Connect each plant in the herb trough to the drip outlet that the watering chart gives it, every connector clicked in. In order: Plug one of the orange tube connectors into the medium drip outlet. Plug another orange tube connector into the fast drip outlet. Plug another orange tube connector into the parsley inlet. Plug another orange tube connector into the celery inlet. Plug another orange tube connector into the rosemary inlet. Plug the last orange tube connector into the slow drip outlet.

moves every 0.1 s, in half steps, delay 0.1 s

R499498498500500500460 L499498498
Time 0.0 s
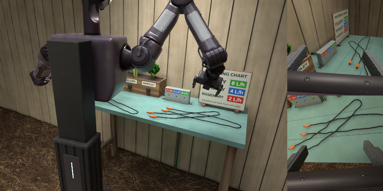C521 R587589501510573567590523462110e544483486 L484579588600507503501519402110e353588544

R495502503499496498460
R489508512501488497460
R484514523499478496500
R480520531498470494500
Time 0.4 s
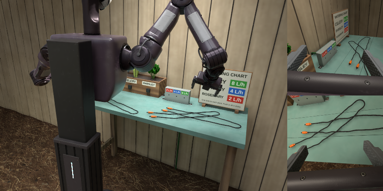C521 R586590503506573568592522468103e545483486 L484579588600507503501519402110e353588544

R476522536497464492460
R474522537497464492500
R476522536497464492500
R475524534498464494500e509512513 L496498498
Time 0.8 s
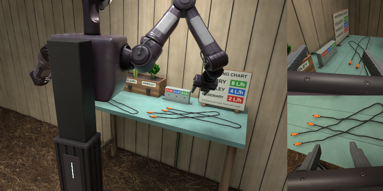C521 R581596511492575566599516493056e547486491 L484579589600507503501519402110e353588544

R475524534498464494500e508504497
R476522533499464491500e504506502
R476522533497464492500e503512519
R475524534497464492500
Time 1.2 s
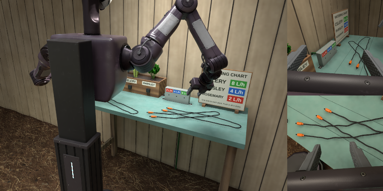C521 R576601519479577561597510521056e549488492 L484579588600507503501519402110e353588544

R477524535497464492500 L497500499
R478524532498466494500
R477520530498466494500
R479518526499464491500
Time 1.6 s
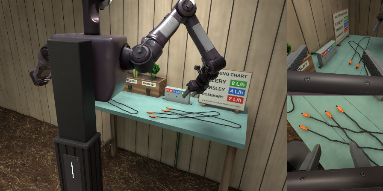C521 R572607527467579552588506546056e549493499 L484579589600507503501519402110e353588544

R480520531499464491500
R476526536497464492500e488530549
R475530541497464492500
R473532545497464492500
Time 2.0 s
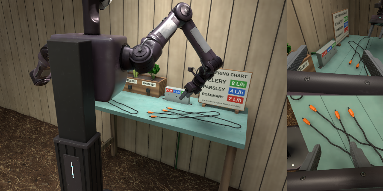C521 R567613535459582540572502569056e547497508 L484579588600507503501519402110e353588544

R473532545498464494500
R473530542498466494500
R479526536498470494500
R484518526498476494500
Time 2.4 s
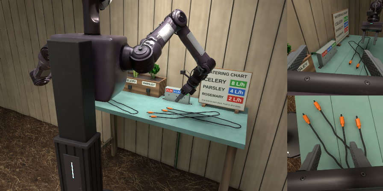C521 R561620545454585526551501586056e544504518 L484579589600507503501519402110e353588544

R490510514499486496500e487518523
Re493512514
hold
R499498498
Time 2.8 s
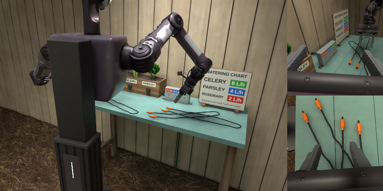C521 R560622548454586522543500590056e541508522 L484579589600507503501519402110e353588544

R499498498500500500484
R498502508
R500508522
R501514540502500499500e499534520
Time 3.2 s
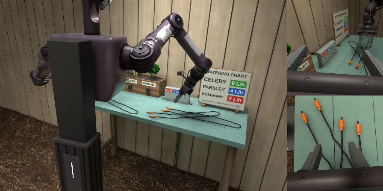C521 R560623550454586521543500590045e541508523 L484579588600507503501519402110e353588544

R503520558e500540522
R503524568e505548521
R504524567e505552521
R502522557e507546514
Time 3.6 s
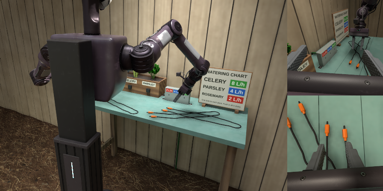C521 R561628563454586522543500590040e541516527 L484579589600507503501519402110e353588544

R500516543e507536510
R500508524e503526508
Re502514503
hold
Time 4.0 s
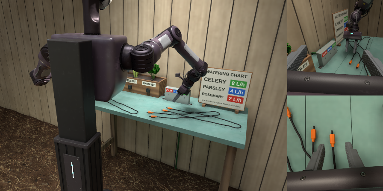C521 R561631571454586522543500590040e542523529 L484579589600507503501519402110e353588544

hold
hold
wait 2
R498498497
hold
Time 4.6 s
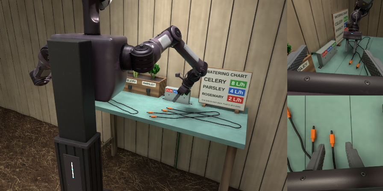C521 R561631571454586522543500590040e541523529 L484579589600507503501519402110e353588544

hold
R496500498501500502488
R492512498
R484528498500500500500e490528514
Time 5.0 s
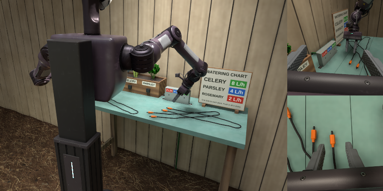C521 R561632571454586522543499590040e541523529 L484579589600507503501519402110e353588544

R474546501e481542522
R469556501e485548520
R477550501e488546515
R486536500e491540511
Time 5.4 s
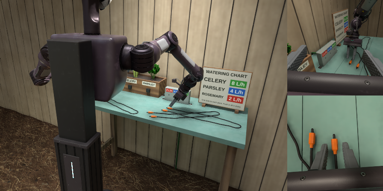C521 R556641572454586522543500590028e538531533 L484579589600507503501519402110e353588544

R490524500e494528506
R494516499e501520502
R497508499
hold
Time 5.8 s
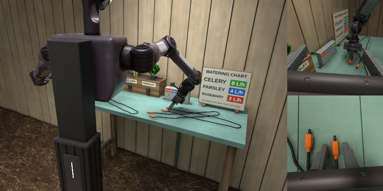C521 R554647572454586522543500590028e537536535 L484579588600507503501519402110e353588544

hold
R499502498500500500472
hold
hold
hold
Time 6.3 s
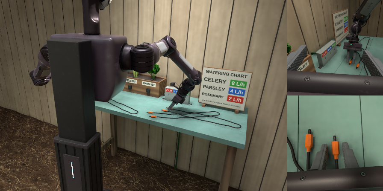C521 R554647572454586522543500590024e537537535 L484579588600507503501519402110e353588544

hold
hold
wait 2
R499498503 L499496498
R499490503e502494499 L499486498e504488502
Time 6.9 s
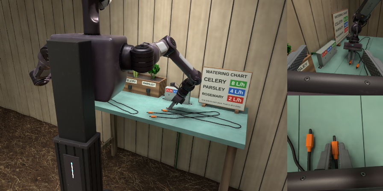C521 R554647572454586522543500590014e537537535 L484579588600507503501519402110e353588544

R499476498e502480499 L499474498e504474502
R499460496e502466499 L499462496e504464502
R499450496e502458499 L499454496e503460505
R499446498e500456500 L498446497e504458507
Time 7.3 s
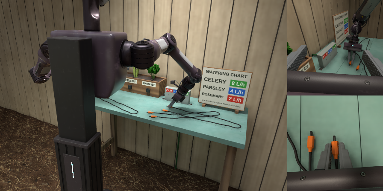C521 R554642572454586522543500590014e537532535 L484574589600507503501519402110e353583544

R499452498e500460500 L499452498e505460504
R499458498e503464501 L499458498e504460502
R498460497e504466499 L499460498e504460502
R498456497e502462499 L499456498e502458503
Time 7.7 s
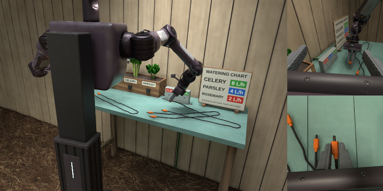C521 R554632572454586522543500590014e536522535 L484564589600507503502519402110e353574544

R498456497e502462499 L499456498e505460504
R499458498e503464498 L498458497e504460502
R499460498e504466499 L498460497e504460502
R499458498e504464499 L499460498e504460502
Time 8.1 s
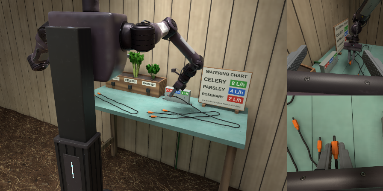C521 R554624572454586522543500590014e536512535 L484555589600507503501519402110e353564544

R499456498e503462498 L499458498e505460504
R499458498e502464499 L499458496e505460504
R498462497e504468499 L499460496e504460502
R498468497e506472498 L499468498e504462499
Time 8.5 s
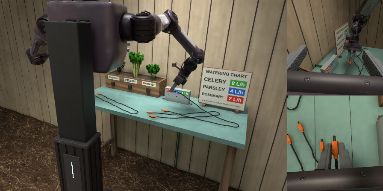C521 R554613572454586522543500590014e536503535 L484545589600507503501519402110e353555544

R499478498e506482498 L499480498e504474499
L499492498
hold
hold
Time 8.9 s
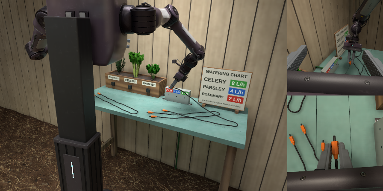C521 R554609572454586522543500590014e537498535 L484541589600507503501519402110e353549543

L498496497
hold
R498496497500502500500
R500502500500510500500
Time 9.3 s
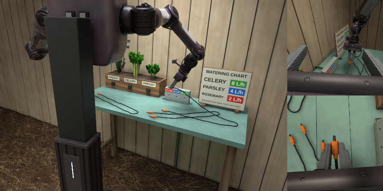C521 R554609572454586522543500590014e537498535 L484541589600507503501519402110e353549543

R501508504500518500500e495510503
R501512509500526500500e484514508
R502516511500532500500e476516511
R502518511502536499500e475520512
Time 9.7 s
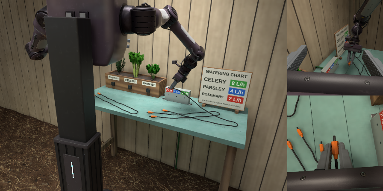C521 R554611574457586528554500584014e535499536 L484541589600507503501519402110e353549544

R502518511502538499500e467524515
R502518511500538500500e467526515
R502520511500536500500e465524512
R505520511500536500500e460526512
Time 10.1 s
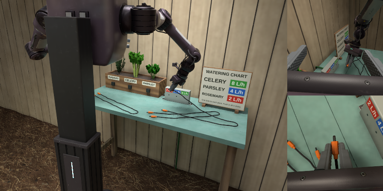C521 R555615577466586539576500566014e528503539 L484540589600507503501519402110e353549543

R505518511502538499500e457520512
R504518509502538499500e468510507
R505518511499536498500
R505518511499536498500
